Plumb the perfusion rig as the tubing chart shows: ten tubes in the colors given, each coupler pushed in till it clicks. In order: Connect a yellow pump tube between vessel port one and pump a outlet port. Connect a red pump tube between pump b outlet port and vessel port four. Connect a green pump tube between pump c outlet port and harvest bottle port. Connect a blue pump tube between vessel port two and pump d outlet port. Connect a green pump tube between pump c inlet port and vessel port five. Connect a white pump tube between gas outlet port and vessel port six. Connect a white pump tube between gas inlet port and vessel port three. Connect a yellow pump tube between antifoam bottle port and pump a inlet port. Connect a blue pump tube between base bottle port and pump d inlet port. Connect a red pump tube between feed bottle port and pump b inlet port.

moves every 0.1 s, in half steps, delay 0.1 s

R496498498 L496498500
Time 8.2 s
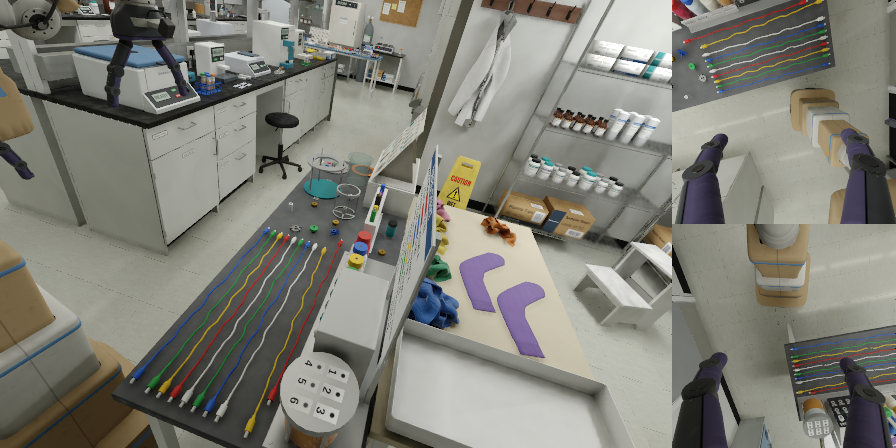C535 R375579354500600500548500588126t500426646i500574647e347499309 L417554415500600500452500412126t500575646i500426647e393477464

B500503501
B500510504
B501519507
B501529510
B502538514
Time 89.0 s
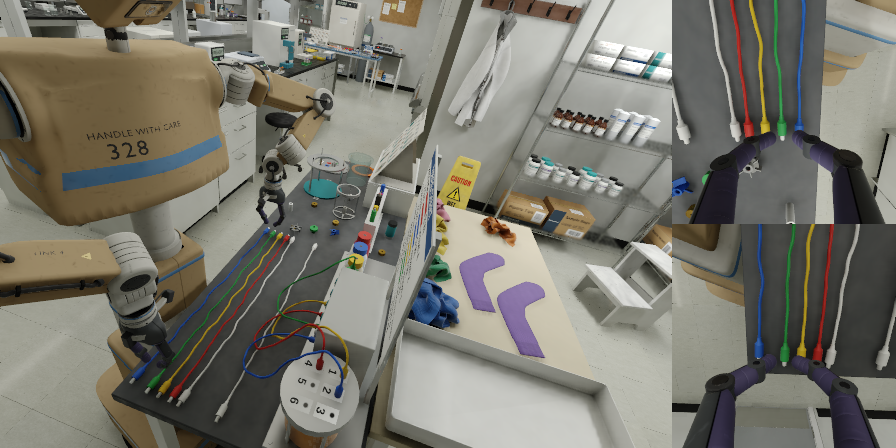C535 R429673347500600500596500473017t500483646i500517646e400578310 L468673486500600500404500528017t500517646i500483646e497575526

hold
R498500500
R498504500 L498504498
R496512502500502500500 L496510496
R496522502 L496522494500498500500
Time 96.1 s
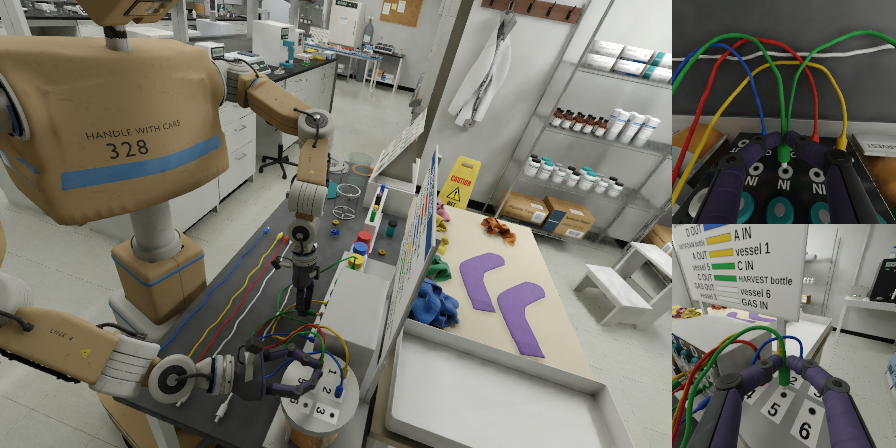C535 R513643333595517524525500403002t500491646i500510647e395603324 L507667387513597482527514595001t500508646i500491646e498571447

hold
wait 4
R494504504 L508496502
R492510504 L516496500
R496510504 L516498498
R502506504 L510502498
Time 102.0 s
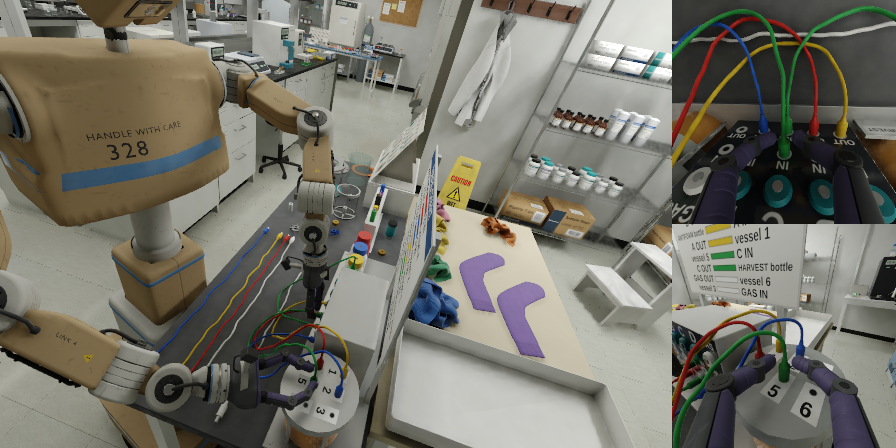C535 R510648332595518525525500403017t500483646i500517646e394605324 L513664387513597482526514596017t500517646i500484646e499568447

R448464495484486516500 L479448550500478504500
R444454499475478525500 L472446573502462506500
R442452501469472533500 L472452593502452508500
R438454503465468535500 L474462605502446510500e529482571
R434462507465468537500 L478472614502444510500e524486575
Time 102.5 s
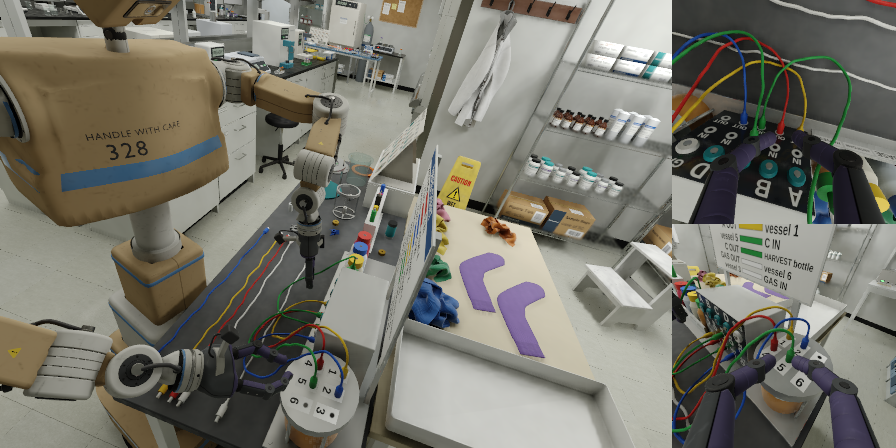C535 R495639331582545534545487412017t500483646i500517646e384587306 L507652406514598487492515599017t500517646i500483646e507562464

R432476511465468539500 L479480618504446510500e520480576
R434502513463468539500 L485490620504446510500e516480580
R440524515463468539500 L489496622504444510500e512488590
R452544515465468539500 L495506620504444510500e506500594
R462554513465468539500 L499514620504444512500
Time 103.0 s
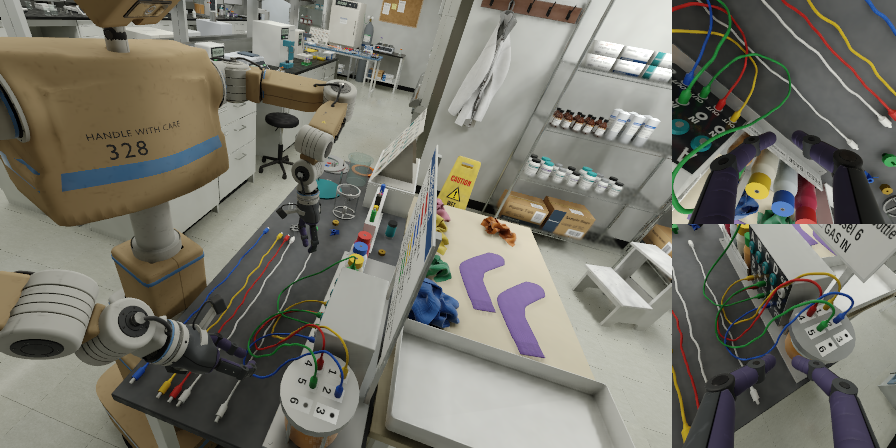C535 R479643334551579533572481433017t500483646i500517646e390571303 L504650437510599494444511582017t500517646i500483646e511559487

R470560511465470537500 L506524614502446510500
R476562511465470537500 L510530610502446508500
R480562512465472535500 L514538600502450508500
R484558510467474533500e590496580 L518544588502452508500
R488552506471478527500e582504582 L516548572502458508500
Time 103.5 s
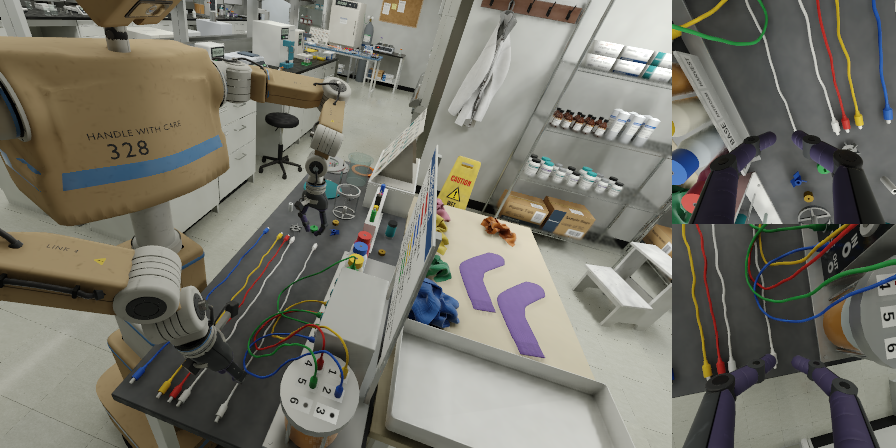C535 R472660336516598515591491459017t500483646i500517646e411568317 L507659464503600498412504548017t500517646i500483646e506564512

R492546504475480523500 L515548556502464506500
R492540504482484518500 L511544536502474502500
R492534502486490514500 L506536520502484502500
R492528500492494508500 L500526510500490500500
R496518500 L498518504
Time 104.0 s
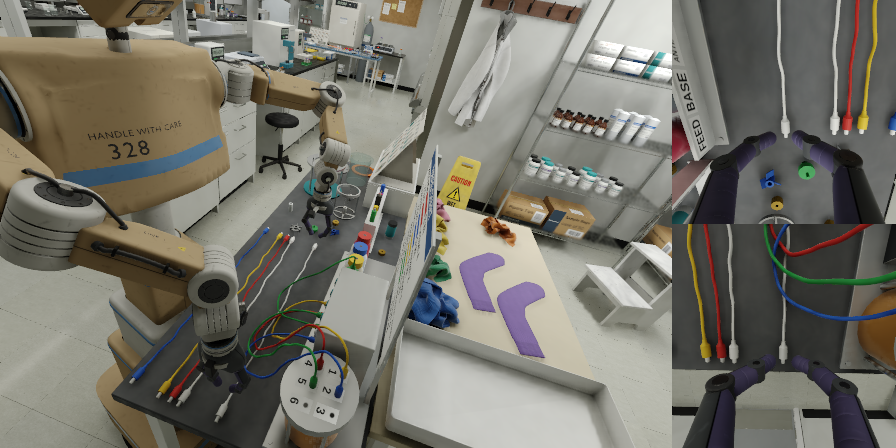C535 R471671336500600501596500472017t500483646i500517646e423573334 L510671474500600500404500528017t500517646i500483646e503569517

R494512502498500500500 L498512502
R496506502
L498500500
R496498500
hold
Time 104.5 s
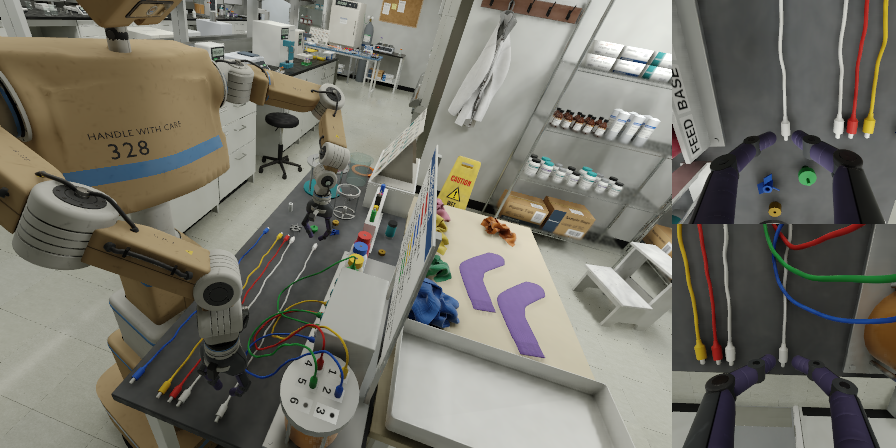C535 R471673336500600500596500472017t500483646i500517646e424575335 L510673474500600500404500527017t500517646i500483646e503570517

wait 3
L496496498
R494496498 L496496496
hold
R494498498
hold
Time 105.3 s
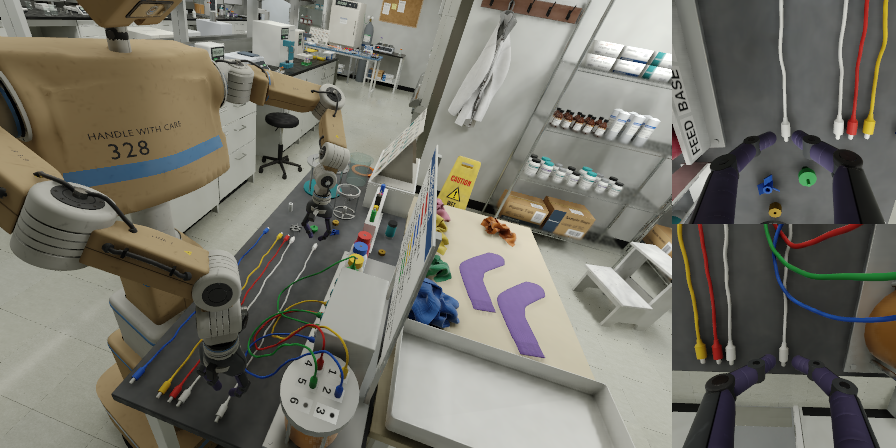C535 R470673336500600500596500472017t500483646i500517646e423574335 L510673474500600500404500527017t500517646i500483646e503570516

hold
R496506500 L496506500
R496518502500498500500 L494518498
R496534502 L494536496
R496546502 L494548498
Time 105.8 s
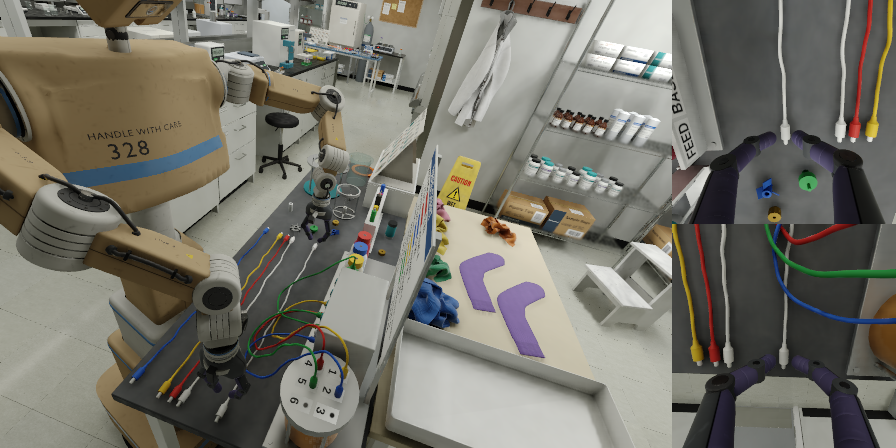C535 R470677336499600500596501473017t500483646i500517646e424578338 L510678473500600500404500527017t500517646i500483646e504572515

R494544502 L496542500500500500500
R494532500 L496532500
R494522500 L496522500500500500500
R494516500 L496516500
R496508502 L496508498
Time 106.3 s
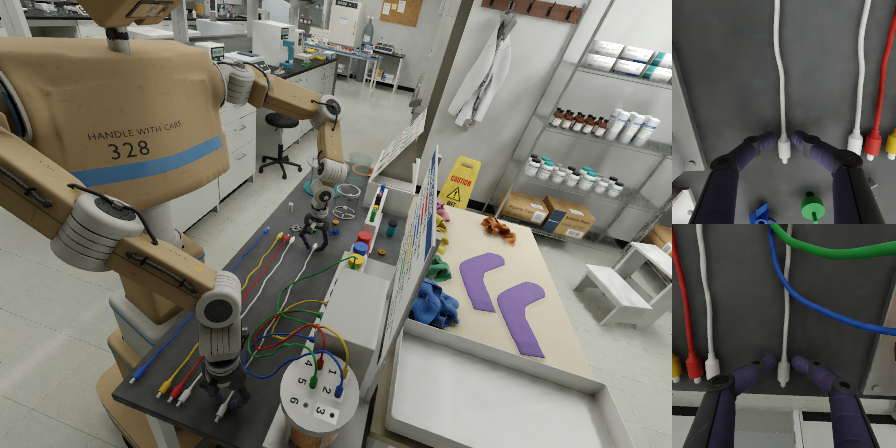C535 R470687336499600500596501473017t500483646i500517646e425586347 L509687473499600500404499527017t500517646i500483646e504577511

R496502502 L498502500
R494498500
Rt500501500
hold
Li500500501
Rt500505500i500496500 Lt500495500i500504500
L498500500
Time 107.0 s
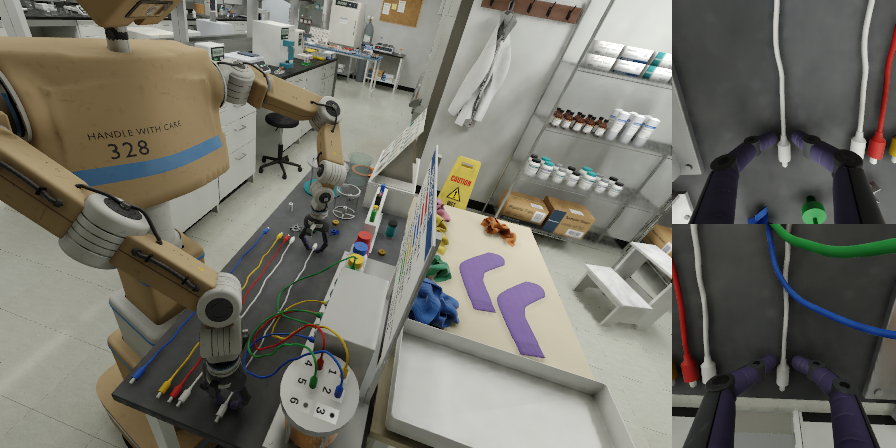C535 R471687336500600500596501473015t500484646i500516646e425587349 L509687473500600500404500527015t500516646i500484646e504578511

R492498498t500505500i500496500 L498500502t500495500i500505500
Rt500505500i500496500 Lt500496500i500504500
Ri500496500 L498500502t500496500i500504500
Rt500505500i500496500 Lt500496500i500504500
Rt500499500i500495500 Lt500501500i500505500
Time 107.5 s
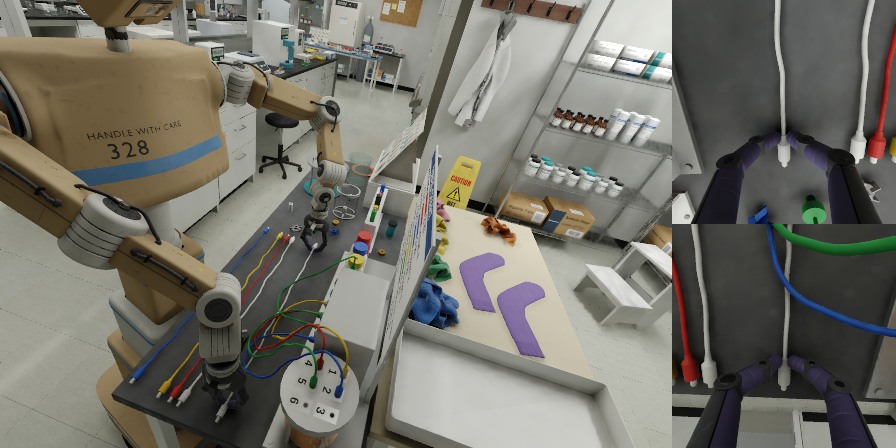C535 R470687336500600500596500473004t500490646i500511647e425587349 L509687474499600500404500527004t500510646i500489647e504578511

R494500498t500503498i500496498 L498502500t500497499i500505498
Rt500509496i500488494 Lt500491496i500513494
R492494500t500515493i500480490 L496496502t500484493i500520489
R488488500t500516493i500479489 L494488502t500484493i500521489
R476476501t500514494i500480490 L484476506t500486493i500519490
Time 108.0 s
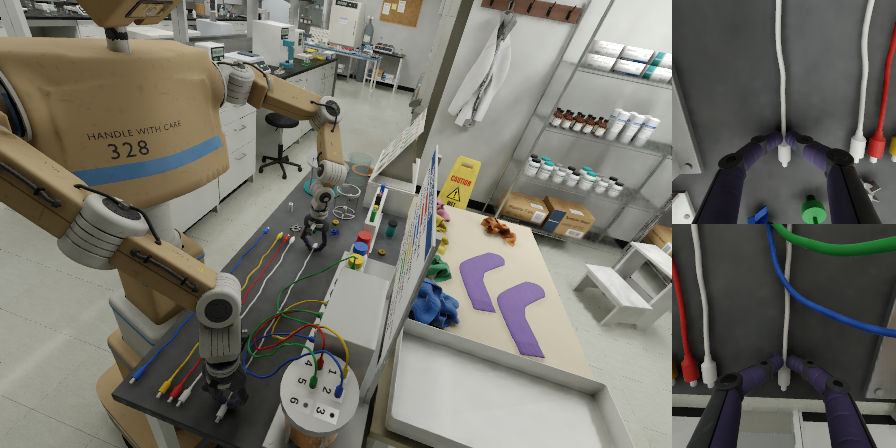C535 R470687336499600500596501473001t500492645i500510646e425586347 L509687474499600500404499527001t500509645i500491646e504577512

R464464505t500510496i500486494 L468466509t500491496i500513494
R448466509t500505498i500492497 L450470515t500495498i500507497
R436476513e462478427 L440478521
R438470515t500505498i500492497 L442472519
R448458511 L452460515
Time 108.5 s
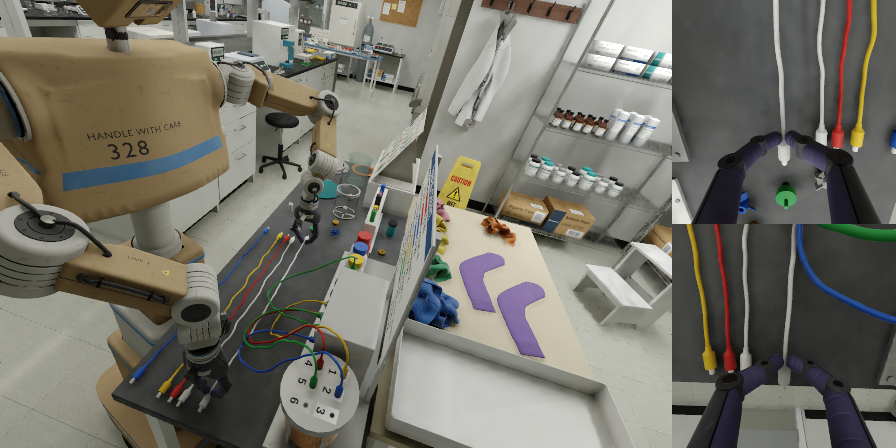C535 R458680339500600500596500473002t500492646i500510646e416579325 L498680477500600500404500527002t500509646i500491646e501574519

R466454505 L470456509
R482460502 L486458506
R494464500502500500500 L496458498502502502500e506478498
R500462500 L500452490502506504500e510474492
R508446500510508492500 L509430472502522514500e516468480
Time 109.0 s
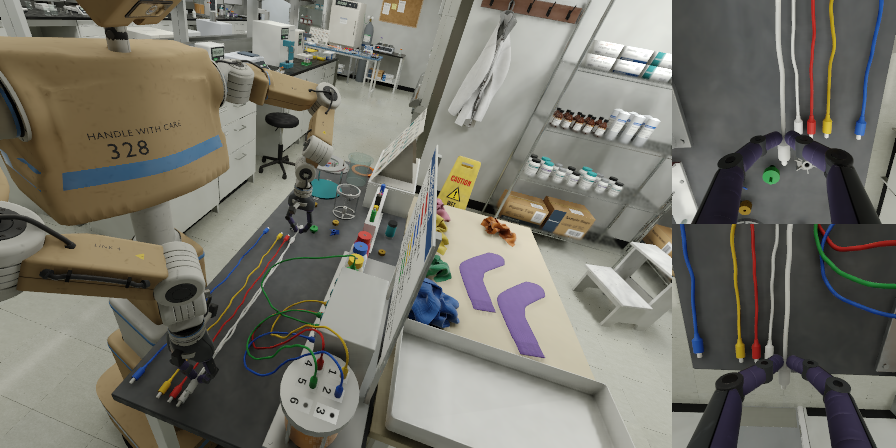C535 R455669340501600501596499473002t500491646i500510646e412573319 L494669477499600500404499529002t500509646i500491646e501569522

R518432500518516482500 L521410456501538524500e525458463
R528428495525520477500 L529410437499546528500e533454439
R534432491527522475500 L534418417495550528500e540448413
R540438487527522473500 L530438401491548524500e536448395
R544440487527522471500 L526452391490546520500e529456381
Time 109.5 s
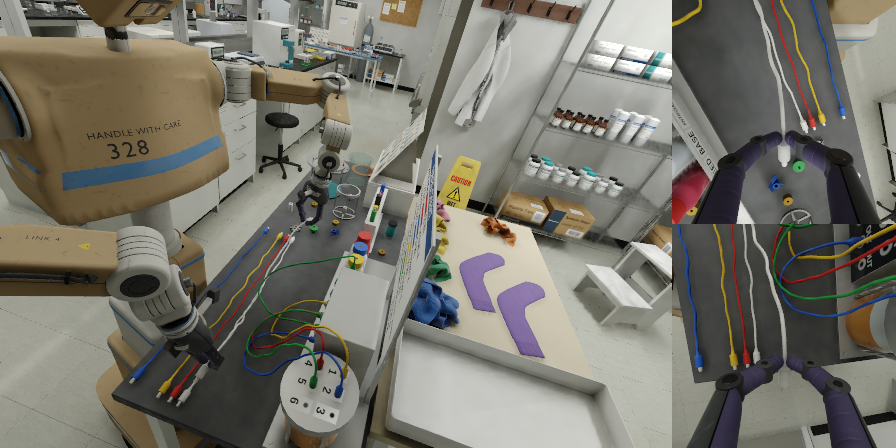C535 R464652339522596519589488455002t500491646i500510646e400568308 L501649460477597502425481564002t500509646i500491646e509557505

R544446485527522473500t500506497i500491496 L516470390488542514500
R548444483529524473500t500507497i500489496 L511480382484542510500
R548450481527522473500t500508497i500488495 L500492384482538506500
R550452479527522471500t500507497i500489495 L494500384480536502500
R554452479527522471500t500509496i500487494 L488508384478536496500
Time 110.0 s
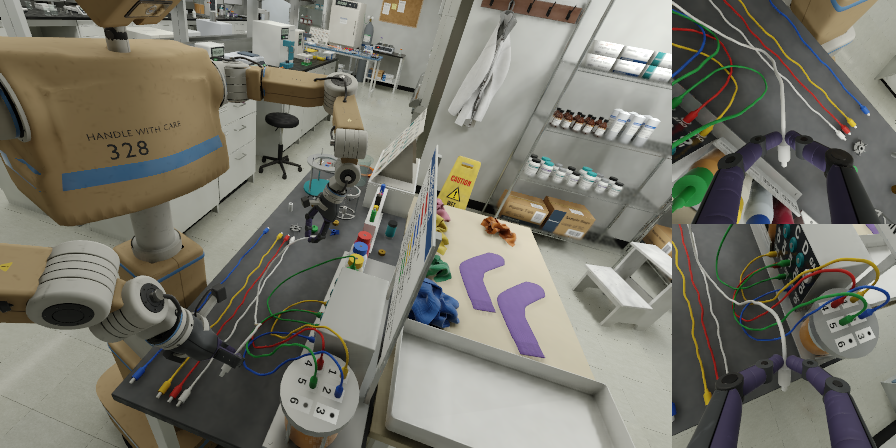C535 R478639335550580533573481435001t500492646i500510646e390570303 L504645429469595499455487588002t500509646i500491646e510554477

R552454479527522473500t500510495i500484493e484520498 L484514386476534491500i500509496
R554458477527524473500t500511495i500483492e488522500 L484520388476532485500t500493497i500510496
R557458475529524471500t500512494i500482491e492528504 L482528390476530481500t500492497i500512495
R559464475527524471500t500513494i500481491e500538510 L482536392477528475500t500495498i500508497
R559470473527524471500t500514493i500480490e508538514 L484542398477526471500
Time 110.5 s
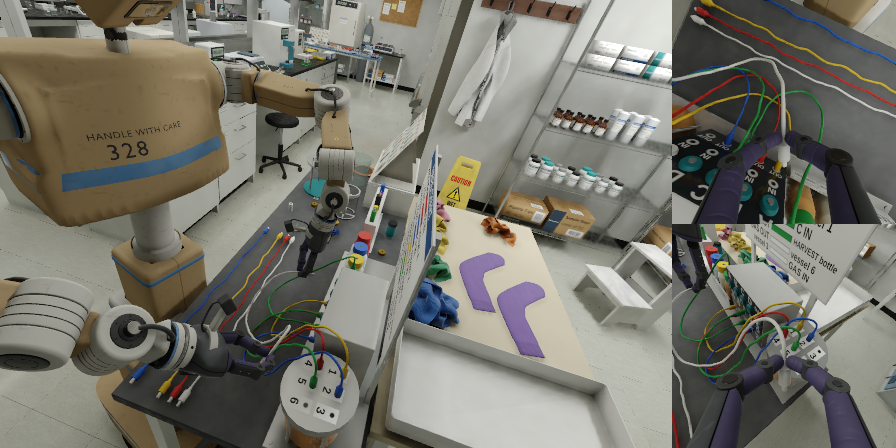C535 R494628328574556537554484417001t500492646i500510646e386576303 L501651399480597488483509598001t500509646i500491646e505559456

R561488473527524471500i500479489 L484554402479528466500
R557504475527522471500i500478489 L488560406479526460500
R540532487523520474500t500512494i500482491 L492562420481522458500
R526552497523520476500t500508497i500488495 L495566432483520458500
R516556504520520478500t500505498i500492497 L501566448487518460500
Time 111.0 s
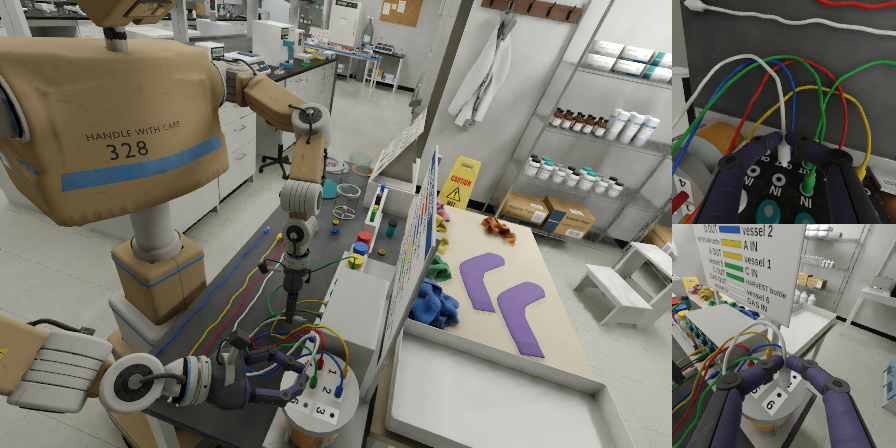C535 R507631322591529531534494406001t500492646i500510646e390591311 L498668375508596474512525596002t500509646i500491646e493570439

R510550508516516482500 L507560462491514464500
R508540508510512488500 L509548474493510472500e460560483
R506532508506508492500 L508540484494506480500e466558491
R506520508 L508528494496502488500e476540495
R504512506 L506518496e480528496
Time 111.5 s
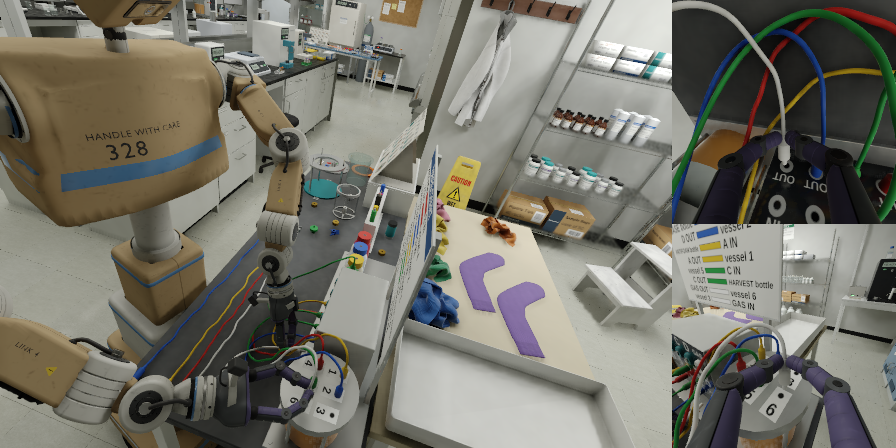C535 R510641322595517525525500403002t500492646i500510647e393602320 L501680367525591468526526593002t500509646i500491646e483583434

R500508504 L504508500
R500502504 L502504504
L500500504
hold
hold
hold
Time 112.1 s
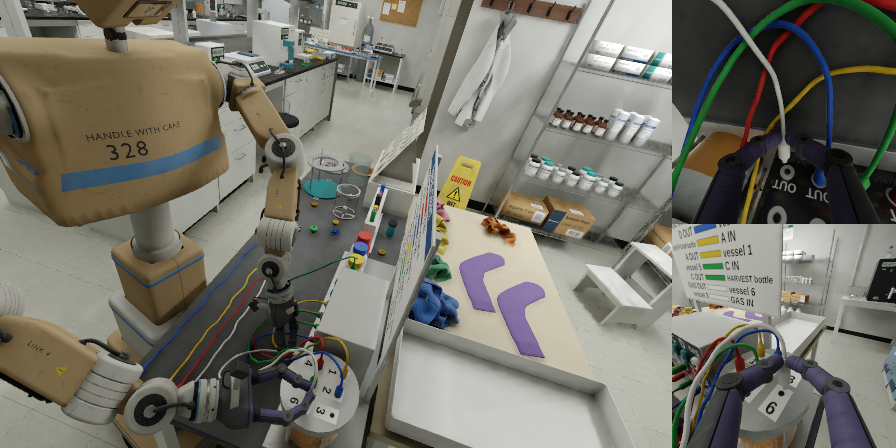C535 R510643322595517524525500403002t500492646i500510647e394603321 L501682366526591467526526593002t500509646i500491646e482585434

hold
R500496506 L500498506
R500494506 L502498508
R500494506
L500496506
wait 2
R494504506 L508486504
